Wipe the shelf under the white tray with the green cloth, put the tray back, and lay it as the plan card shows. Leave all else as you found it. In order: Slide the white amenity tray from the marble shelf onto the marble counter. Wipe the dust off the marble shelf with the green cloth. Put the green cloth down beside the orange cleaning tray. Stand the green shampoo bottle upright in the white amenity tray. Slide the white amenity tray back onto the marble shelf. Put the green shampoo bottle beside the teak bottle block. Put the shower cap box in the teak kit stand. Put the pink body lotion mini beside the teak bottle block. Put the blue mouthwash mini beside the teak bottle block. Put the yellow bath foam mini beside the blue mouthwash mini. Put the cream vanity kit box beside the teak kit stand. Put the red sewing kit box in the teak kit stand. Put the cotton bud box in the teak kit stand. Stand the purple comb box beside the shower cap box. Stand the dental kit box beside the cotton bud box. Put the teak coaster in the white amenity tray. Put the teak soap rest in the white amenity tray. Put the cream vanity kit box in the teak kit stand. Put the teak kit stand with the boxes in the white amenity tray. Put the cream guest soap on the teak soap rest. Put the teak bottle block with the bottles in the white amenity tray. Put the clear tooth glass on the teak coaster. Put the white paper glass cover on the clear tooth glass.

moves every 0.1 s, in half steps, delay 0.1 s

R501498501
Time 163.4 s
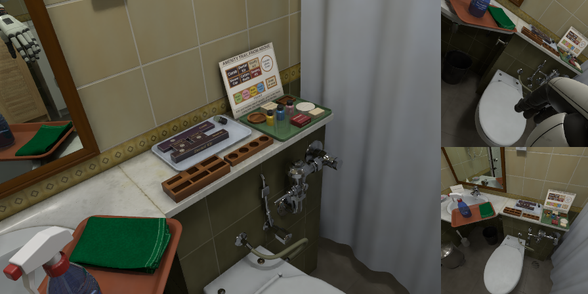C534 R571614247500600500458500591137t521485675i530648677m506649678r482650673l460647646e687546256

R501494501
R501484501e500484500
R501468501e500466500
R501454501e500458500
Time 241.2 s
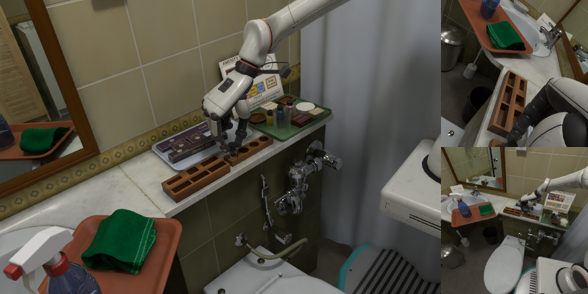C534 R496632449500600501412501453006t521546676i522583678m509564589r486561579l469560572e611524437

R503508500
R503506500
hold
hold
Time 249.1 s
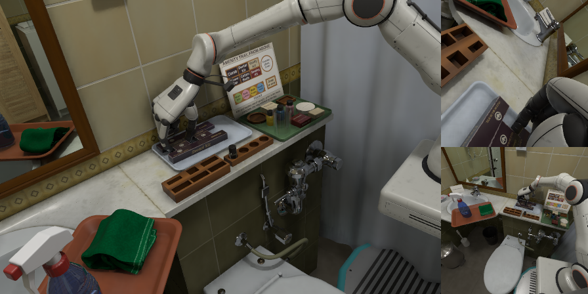C534 R455639472487598517420500440026t522534676i522600678m509561600r486557589l470556580e580546450

Rm500500496r500500496
Rm500500496r499501496l500501497
Rm500500496r499501496l500501497
R503494500m500500496r500501496l500501497
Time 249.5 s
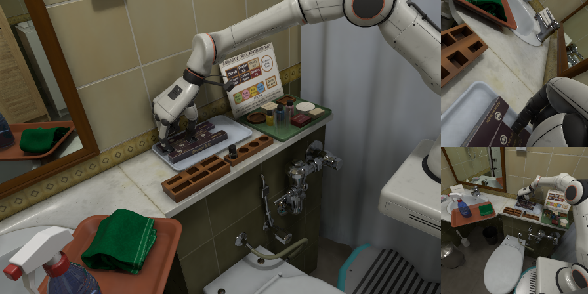C534 R455639472487598517420500440026t522534676i522600678m509561593r486557583l470558575e580546450

R503478500m500501497r500501497l500501497
R503460497501500501500
R505456488508502506500m500502498r499502498l500501499
R508462474515502514500
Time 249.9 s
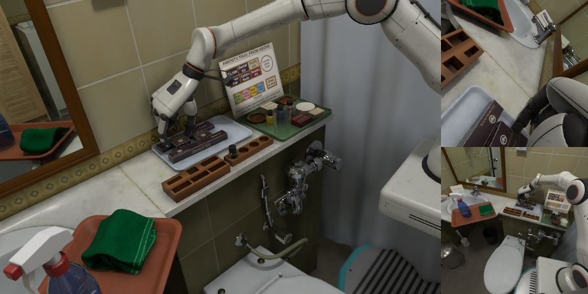C534 R455633471485597519420500440027t521534676i522600678m509563590r486559581l469559572e582543448

R512470457523504520500
R514474450527504521500m500501499r500502499
R516480446529504523500
R514484444527502524500
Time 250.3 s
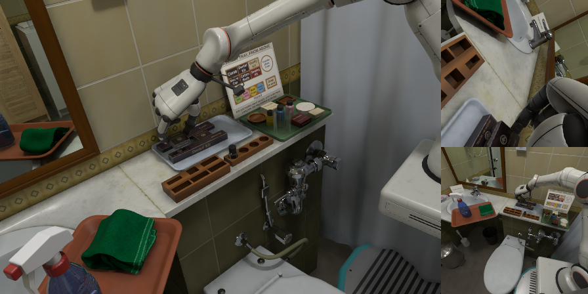C534 R457627460469587539418497443027t521534676i522600678m509564589r486561580l469559572e594532438

R516488443529502523500
R517488444529502523500
R514490444529502523500
R514494447529500523500
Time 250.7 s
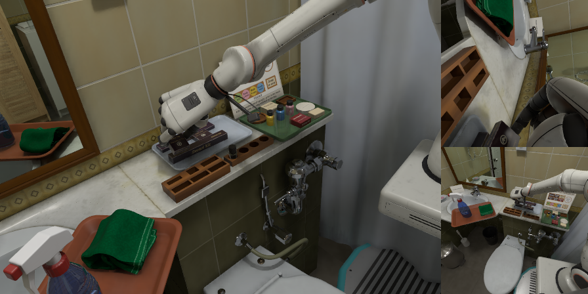C534 R459624451458572554418495443027t521534676i522600678m509564589r486561580l469559572e602527429

R516496446529500523500
R514496447529500523500
R513498448530500521500
R513502448531500520500
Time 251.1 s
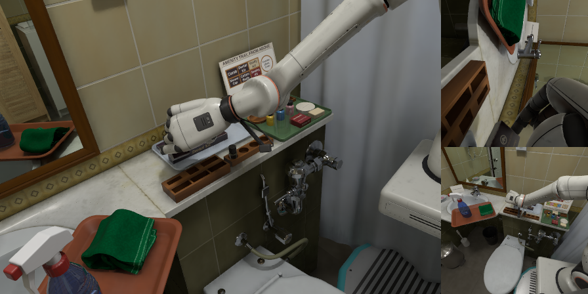C534 R461622440447551568419492442027t521534676i522600678m509564589r486561580l469559572e604526424

R511502450530500519500
R510504451530498519500
R510506451531498520500
R510508454531500520500
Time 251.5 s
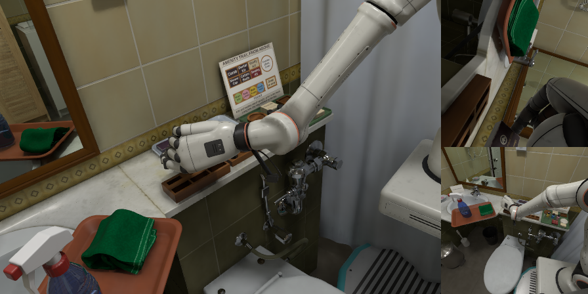C534 R463621429440527576421493440027t521534676i522600678m509564589r486561580l469559572e599528417

R509508457531500520500
R508510458533500519500
R508514461533500519500
R506516465532500517500
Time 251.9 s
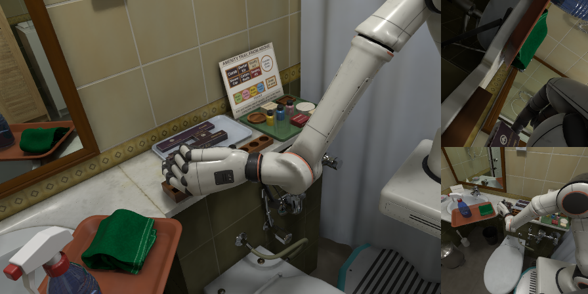C534 R465622420438500578422496438027t521534676i522600678m509564589r486561580l469559572e590535410

R506520471530500516500
R504522478525500513500
R501528486515500508500
R500528497508500503500
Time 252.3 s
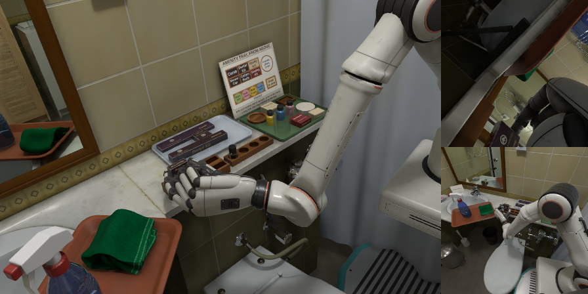C534 R466626415439481577422499437027t521534676i522600678m509564589r486561580l469559572e581544404

R500518500504500502500
R501506501
hold
hold
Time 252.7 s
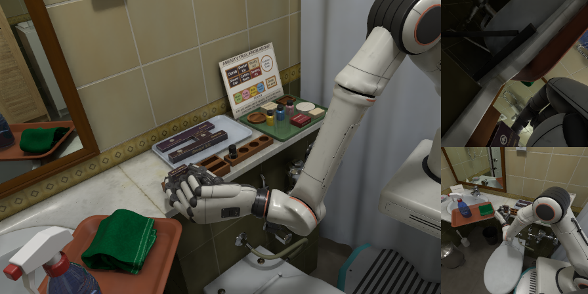C534 R466628414439479576422500437027t521534676i522600678m509564589r486561580l469559572e579546403

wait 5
R500500503
R498502504500502503500
R500504506
R501506501t502510498
